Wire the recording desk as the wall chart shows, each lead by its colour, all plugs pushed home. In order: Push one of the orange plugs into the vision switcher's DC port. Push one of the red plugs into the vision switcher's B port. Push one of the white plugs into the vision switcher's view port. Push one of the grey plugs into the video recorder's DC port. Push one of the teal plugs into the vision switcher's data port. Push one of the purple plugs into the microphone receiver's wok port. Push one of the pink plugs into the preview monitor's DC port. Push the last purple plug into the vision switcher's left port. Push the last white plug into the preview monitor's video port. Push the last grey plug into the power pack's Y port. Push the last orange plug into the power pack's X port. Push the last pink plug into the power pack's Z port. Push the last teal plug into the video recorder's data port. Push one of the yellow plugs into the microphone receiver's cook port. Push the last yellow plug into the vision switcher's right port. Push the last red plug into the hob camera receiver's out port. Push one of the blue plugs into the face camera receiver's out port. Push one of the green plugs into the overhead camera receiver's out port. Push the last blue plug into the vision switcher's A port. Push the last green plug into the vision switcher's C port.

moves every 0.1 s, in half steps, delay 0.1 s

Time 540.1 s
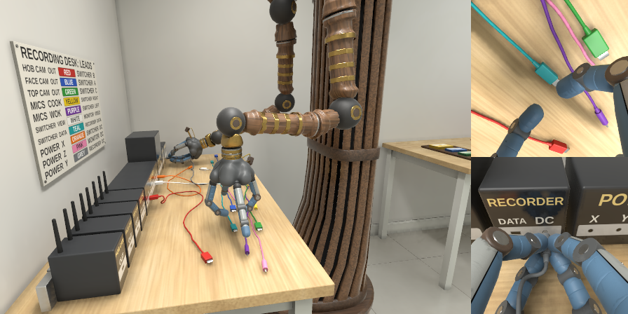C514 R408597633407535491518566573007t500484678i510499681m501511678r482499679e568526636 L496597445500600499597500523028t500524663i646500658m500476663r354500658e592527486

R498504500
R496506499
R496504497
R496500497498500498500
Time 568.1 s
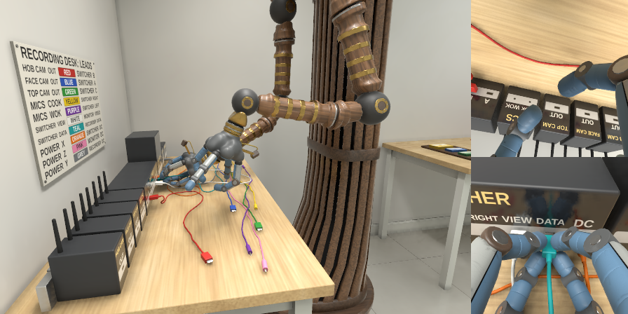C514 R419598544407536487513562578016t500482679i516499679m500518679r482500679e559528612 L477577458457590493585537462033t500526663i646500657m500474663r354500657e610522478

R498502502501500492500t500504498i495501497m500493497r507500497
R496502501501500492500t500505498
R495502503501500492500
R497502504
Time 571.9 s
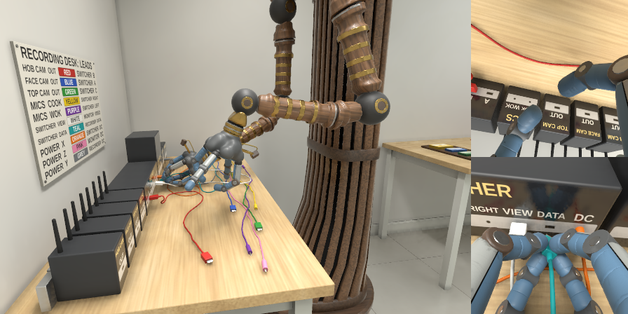C514 R422598544410542489516557580013t500484678i513500677m499517679r486499677e561528612 L477578458457590494585537462033t500526663i646500657m500474663r354500657e610522478

hold
Rt500504498i497500499r504501498
R502498502 L499498504502500500500t500499499m500501499
R510496503 L486492514508504499500t500497498i497500502m500504498r503500502
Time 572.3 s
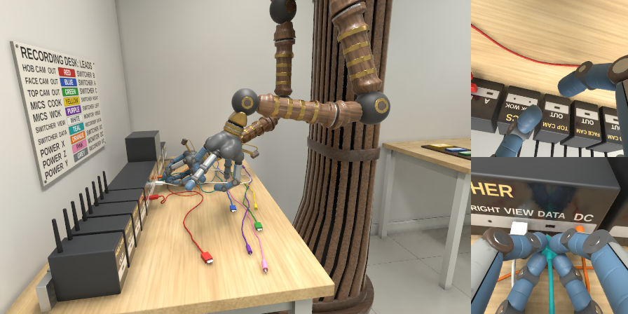C514 R422598544410542489516557580014t500483679i514500677m499517679r486499678e561528613 L477577458457590493585537462033t500526663i646500657m500474663r354500657e610522478

R516496504 L472486528518506501500t500498500i500501500m500501500r500499500
R519494505 L455476542526510502500t500499499i499500501m500502499r501500501
R521490505 L447468547530514504500t500500501i502500499m500499501r498500499
R530478504 L444458548531516507500
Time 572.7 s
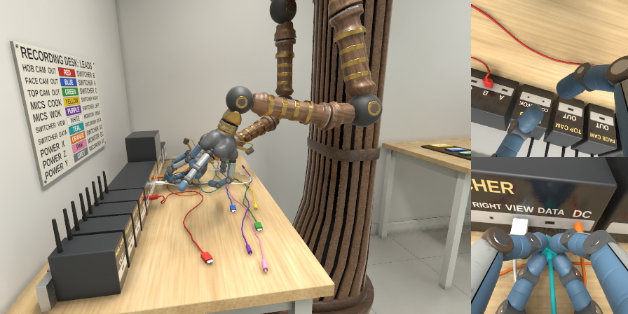C514 R425597545410542489516557581014t500483679i514500677m499517679r486499678e563528614 L471575463457590507583542463029t500524662i645500658m500476662r355500658e602524480

R540470506 L447456545533516507500
R546468503494502501500 L451452543533518509500
R549470499484502502500t500505497i496500497m501492496r505501497 L454452540531518511500
R548476493473502502500t500506497i495500497m501491496r506501497 L457452534530518513500
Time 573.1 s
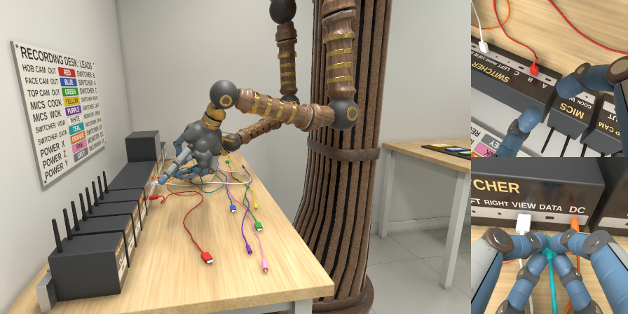C514 R433592545410542488517559579014t500483679i514500677m499517679r486499678e571528617 L459565474455583534576555465030t500524663i646500657m500475663r355500659e587527485

R548484491467504503500i494500497m501490495r507501497 L459454528530520515500r498500498
R548486493465504503500 L464456525528520514500
R548484493465502501500 L468460522528518512500
R546482493464500501500 L473466518528520512500
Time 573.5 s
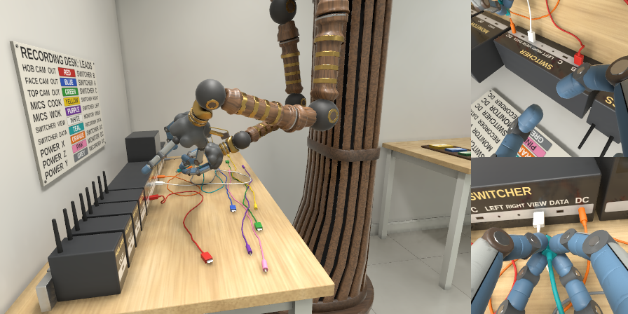C514 R443587543409538481518575564013t500484679i513500677m499517679r486499678e580526622 L449555481454568557565570469030t500524663i646500657m500475663r356500659e572528490

R545482495464500501500 L477472517528520514500
R545482499464498499500 L484482514526520514500
R542480500464498499500 L492492513526520514500
R540480502464496497500 L500502514527522512500
